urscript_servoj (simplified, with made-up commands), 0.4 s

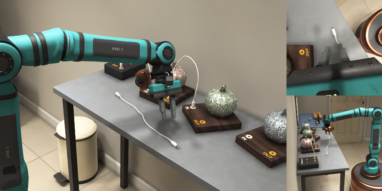R joints 18 -3 107 -24 79 -78, 565 -254 940, -16 -37 -92, -91 41 -1, 28. Camera -341 -902 1624, 67 57 -48, 66 -75 3
servoj([0.3077, -0.0437, 1.8599, -0.4196, 1.3798, -1.3670])
rq_move(191)

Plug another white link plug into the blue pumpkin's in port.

servoj([0.2619, -0.0792, 1.9215, -0.5824, 1.3564, -1.4008])
